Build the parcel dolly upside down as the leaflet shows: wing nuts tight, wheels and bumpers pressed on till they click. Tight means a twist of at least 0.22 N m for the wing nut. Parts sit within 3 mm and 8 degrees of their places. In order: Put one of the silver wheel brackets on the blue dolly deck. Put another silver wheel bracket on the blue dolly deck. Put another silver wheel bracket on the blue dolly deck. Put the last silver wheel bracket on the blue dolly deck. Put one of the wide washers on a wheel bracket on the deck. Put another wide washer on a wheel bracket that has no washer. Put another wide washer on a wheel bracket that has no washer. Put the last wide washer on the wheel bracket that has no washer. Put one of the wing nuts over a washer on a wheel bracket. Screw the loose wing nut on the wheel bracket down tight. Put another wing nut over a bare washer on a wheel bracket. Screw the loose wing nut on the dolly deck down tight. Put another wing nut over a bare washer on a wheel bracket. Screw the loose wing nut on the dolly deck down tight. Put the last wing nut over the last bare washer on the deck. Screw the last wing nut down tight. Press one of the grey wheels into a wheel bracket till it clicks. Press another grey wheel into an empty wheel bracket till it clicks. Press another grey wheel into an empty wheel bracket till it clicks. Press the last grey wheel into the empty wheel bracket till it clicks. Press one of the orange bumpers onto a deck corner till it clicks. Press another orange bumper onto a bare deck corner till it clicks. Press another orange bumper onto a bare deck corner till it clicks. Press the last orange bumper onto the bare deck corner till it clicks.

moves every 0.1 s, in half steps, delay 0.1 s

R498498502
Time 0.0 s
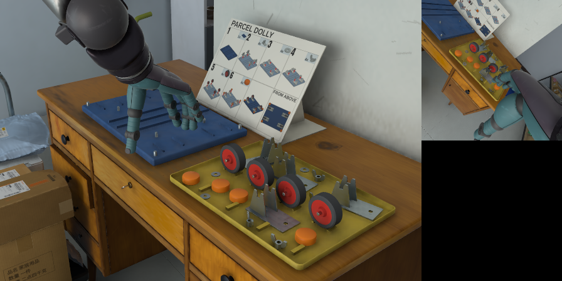C526 R477590440500600500560500580096t515488623i521606624m504606625r487607622l472604602e403485451

B503497497
B510491490
B520482481
B529472472
B536465465
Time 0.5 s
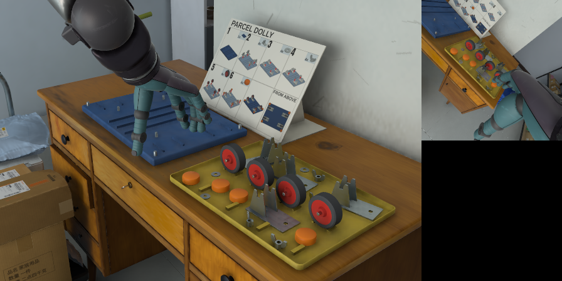C526 R482589436500600500563500577096t515488623i521606624m504606625r487607622l472604602e407485450

B541460461
B544458458
B544457457
B541459459
B536464463
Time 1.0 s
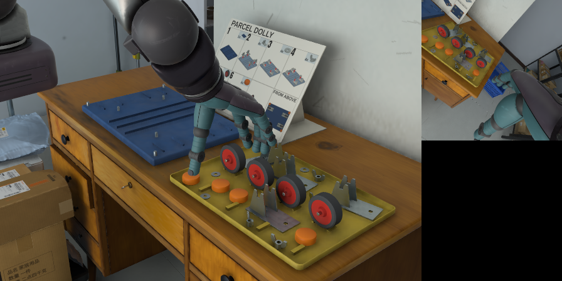C526 R506590420500600500574500567096t515488623i521606624m504606625r487607622l472604602e432485445

B530471470
B523479478
B513488487
hold
hold
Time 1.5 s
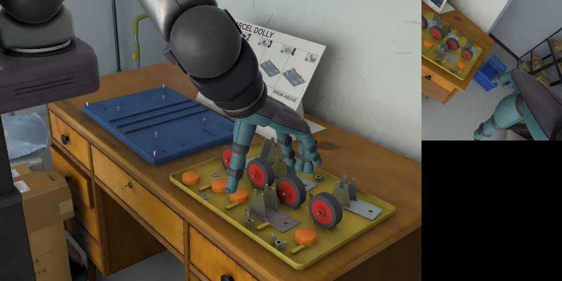C526 R518590409500600500580500560096t515488623i521606624m504606625r487607622l472604602e448485440

hold
hold
hold
hold
hold
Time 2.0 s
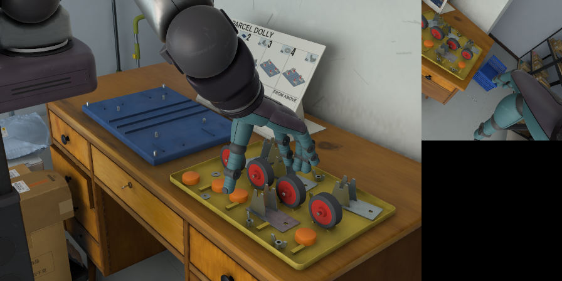C526 R517590409500600500580500560096t515488623i521606624m504606625r487607622l472604602e448485440

hold
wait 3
Re499506504
hold
Re497512508
R500496502e495512507
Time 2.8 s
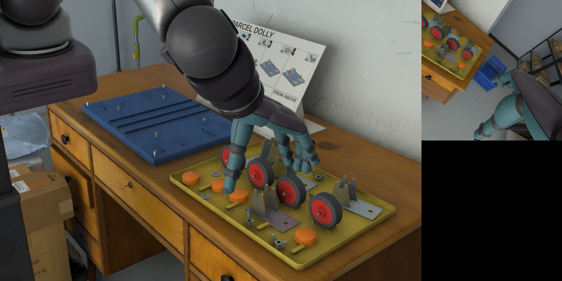C526 R517590409500600500580500560096t515488623i521606624m504606625r487607622l472604602e448486440

Re495516509
Re495516509
Re494518511
Re494520511
Re494524513
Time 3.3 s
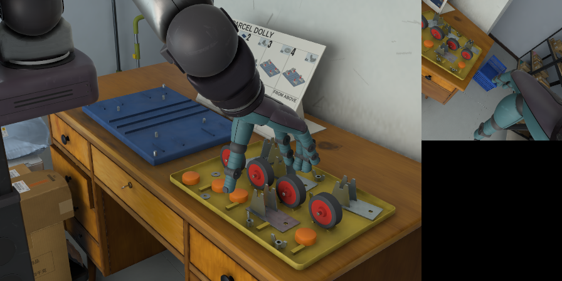C526 R517589409500600500580500560096t515488623i521606624m504606625r487607622l472604602e447488442

Re494526515
Re492528515
Re492530515
Re492534517
Re492536517
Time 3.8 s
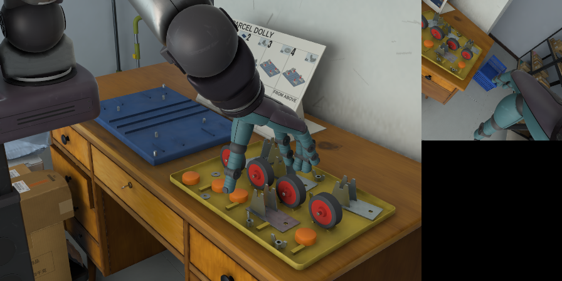C526 R517589409500600500580500560096t515488623i521606624m504606625r487607622l472604602e445493445

Re492538517
Re492538517
Re492540517
Re492542517
Re492544517
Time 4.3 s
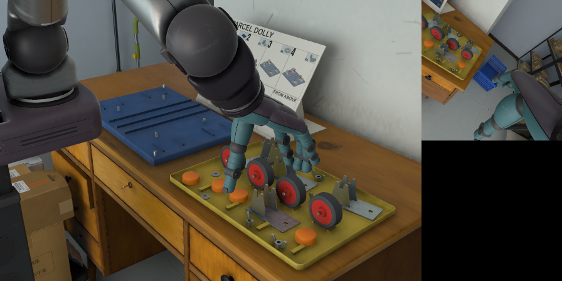C526 R517589409500600500580500560096t515488623i521606624m504606625r487607622l472604602e444501448

Re492546515
Re492546515
Re494546513
Re494546513
Re494546513
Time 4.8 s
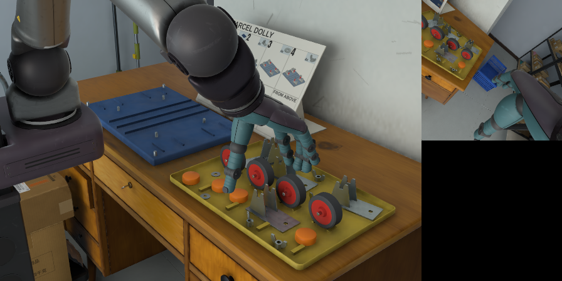C526 R517589409500600500580500560096t515488623i521606624m504606625r487607622l472604602e442509451

R498498502e494548511
Re494550511
Re495552509
Re495552509
Re497552508
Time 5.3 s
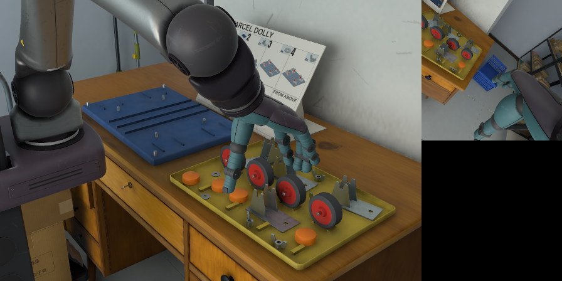C526 R517589408500600500580500560096t515488623i521606624m504606625r487607622l472604602e441519454

Re497552508
Re499552506
Re499552506
Re499554504
Re500556502
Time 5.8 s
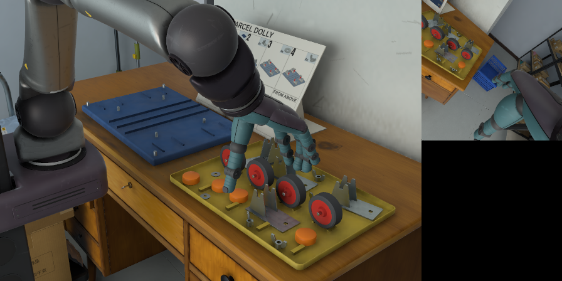C526 R517589409500600500580500560096t515488623i521606624m504606625r487607622l472604602e440529455

Re500558502
Re502558500
Re502558500
Re502554498
R498500502e502550498
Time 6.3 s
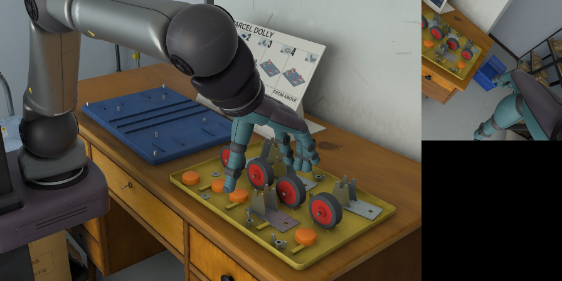C526 R517589409500600500580500560096t515488623i521606624m504606625r487607622l472604602e440540456

Re505544497
Re505540497
R500502502e505536497
Re505532497
Re503528496
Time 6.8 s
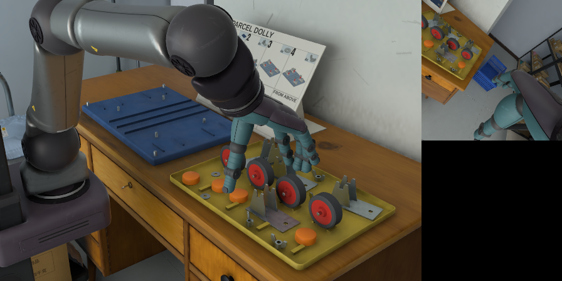C526 R517589408500600500580500560096t515488623i521606624m504606625r487607622l472604602e441549455

hold
Re502520498
R498500502
hold
hold
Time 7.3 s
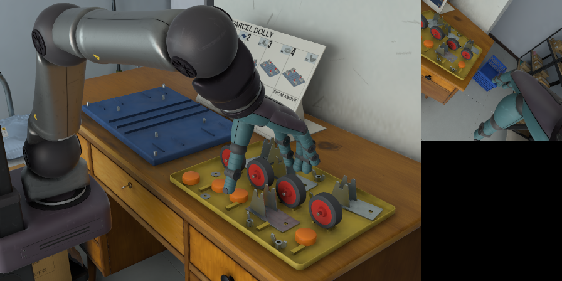C526 R517590408500600500580500560096t515488623i521606624m504606625r487607622l472604602e441554455

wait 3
Ri501500500r500487501l500497502
Ri502500500m501500500r500460494l502476507
Ri502500500m502500500r502440468l506444494
Rm502500500r503452451l507441464
Rr502478455l504465454
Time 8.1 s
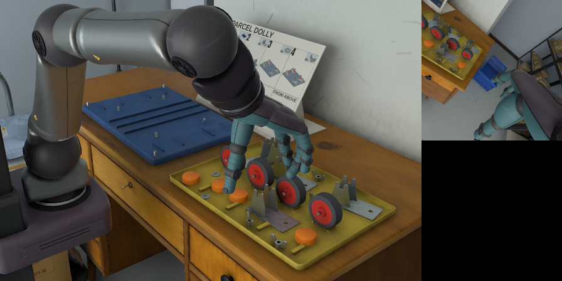C526 R517590409500600500580500560096t515488623i523605624m505606625r487561612l474573609e441554455

Rr501496477l501494469
Rl500501487
Rt500502501i500497501m500498500r500501497
R506496513t500512501i500485501m500488500
R516492530500498500500t500511501m500488500r500500499
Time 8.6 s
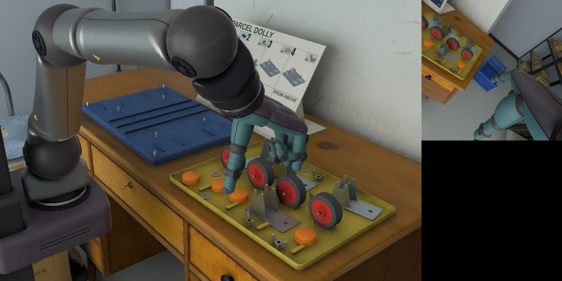C526 R517590409500600500580500560096t515488623i523605625m506606625r490540567l479539561e441554455

R534492559500496500500t500513500i501490500m500488500
R551494586500494500500t500512500i501490500m500488500
R562496605500494500500t500513500i500489500m500488500
R569498616500494500500t500507500i500496500m500490500
R572498623500492500500t500504500i500496500m500495500
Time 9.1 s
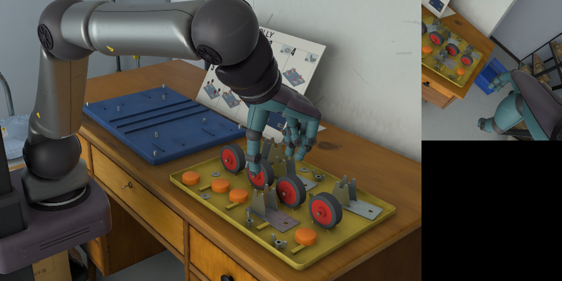C526 R524589420500600500578500562060t515509624i524583626m506585625r490540566l479539560e443552460

R574498623500492500500t500504500i500497500l500501499
R576498625500492498500t499500500i500499500m500499500
R576500625500492498500t500508499i500496499m500495499
R574500625500492498500t500501500i500500499m500499500
R574500625500492500500i500501500
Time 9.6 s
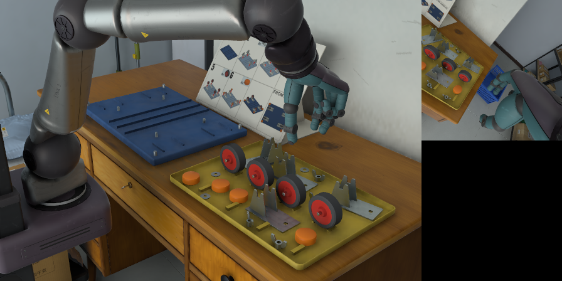C526 R539589444500600500575500566049t515515624i524579625m506579625r490540566l478539559e447550468

R574502623500494500500
R574508623500494500500
R572516623500492498500t500499500
R572524621500492498500
R569538618500492498500
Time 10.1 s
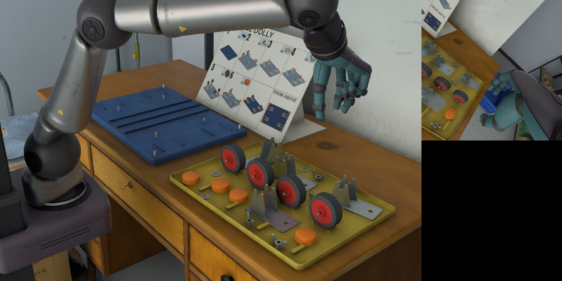C526 R554590468499600500572500570050t515515624i524580625m506579625r490540566l478539559e455552473

R567552614500494498500
R562568605500494498500
R558582597500494498500
R551598586
R542610574500496500500
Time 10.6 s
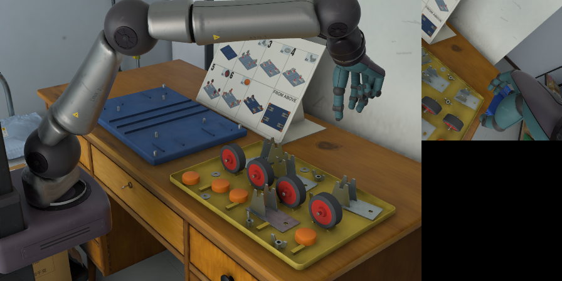C526 R568601490500600500568500573050t515515624i524580625m506579625r490540566l478539559e465557479

R534620561
R526628548500496498500
R519634537
R513634526
R508624517
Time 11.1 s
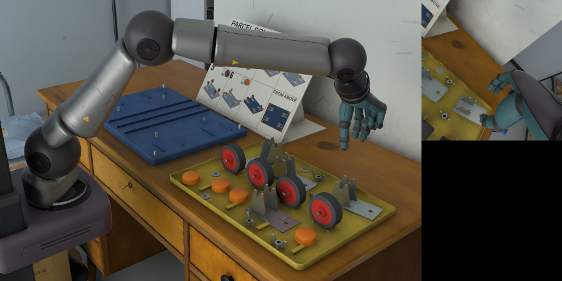C526 R576625502500600500566500575050t515515624i524580625m506579625r490540566l478539559e473562481

R503606510
R499574504
hold
R498516500
hold
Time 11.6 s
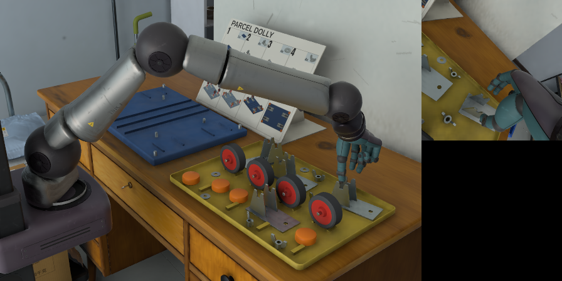C526 R577644504500600500566500575050t515515624i524580625m506579625r490540566l478539559e477567480

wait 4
R496496499
hold
hold
R496496499
hold
hold
hold
R498510500
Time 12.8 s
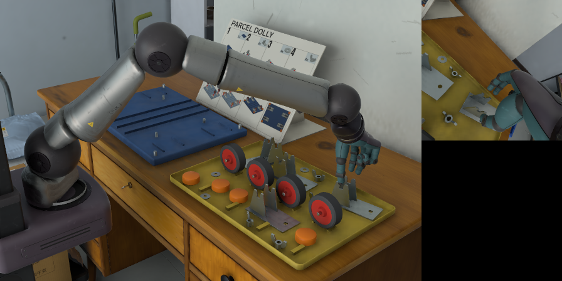C526 R577645504500600500566500575050t515515624i524580625m506579625r490540566l478539559e477567480

R500526500
R500542500498500502500
R500550498
R498550500
R498542500
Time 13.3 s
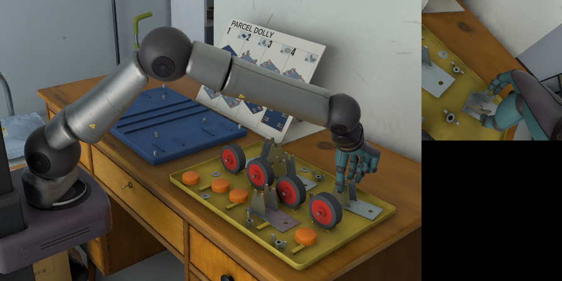C526 R577651504499600499566501575050t515515624i524580625m506579625r490540566l478539559e479569479

R498526500
R498514500
R498504500
hold
hold
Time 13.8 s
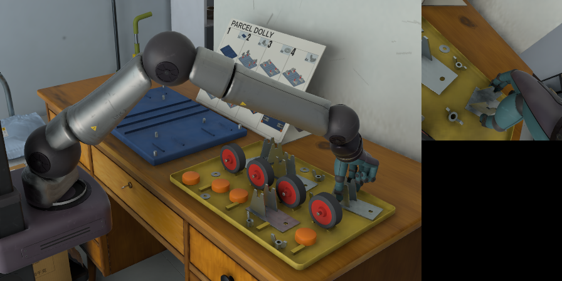C526 R577656504499600499566501575050t515515624i524580625m506579625r490540566l478539559e480571479

Rt500512500i500488500m500488500
hold
Rt500511500i500489500m500492500
Rt501505499i499497499m500496498
Rt502520495i498491498m500490496r500501498l501500498
Rt503533488i498484495m499484493r500500497
Rt504537485i498481494m499482492r500500497l501500497
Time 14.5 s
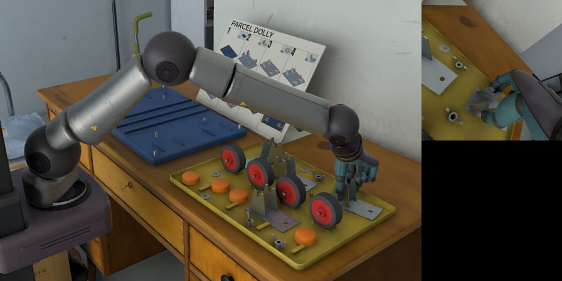C526 R577656504499600499566501575034t515522625i524571626m506571625r490540565l479539559e480571479

Rt504537485i498479494m499480492r500500497
Rr500500497l500500498
Rr500500497l500500498
Rr500500497l500501498
hold
